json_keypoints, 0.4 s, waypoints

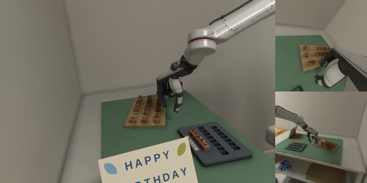R 565 -236 86, -2 -1 -100, 34 -94 1, 25, tips 21 34 177, 21 100 178, 9 62 105, -14 58 93, -30 55 85. Base. Camera 890 456 431, -25 -91 -34, -95 30 -9
{"arm": {"points": [566.6, -234.3, 206.2, 557.0, -214.6, 86.1, 572.2, -257.1, 86.4], "thumb": [21.3, 34.1, 176.7], "index": [21.2, 99.5, 178.0], "middle": [9.1, 61.5, 105.0], "ring": [-13.8, 57.6, 93.2], "little": [-30.0, 55.4, 84.7]}, "base": [0.0, 0.0, 0.000]}

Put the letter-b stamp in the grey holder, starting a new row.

{"arm": {"points": [563.8, -293.3, 205.9, 550.0, -281.7, 85.2, 583.9, -310.8, 86.7], "thumb": [21.3, 33.8, 176.7], "index": [21.1, 99.4, 177.9], "middle": [9.1, 61.3, 104.9], "ring": [-13.8, 57.6, 93.1], "little": [-29.6, 55.4, 84.7]}}
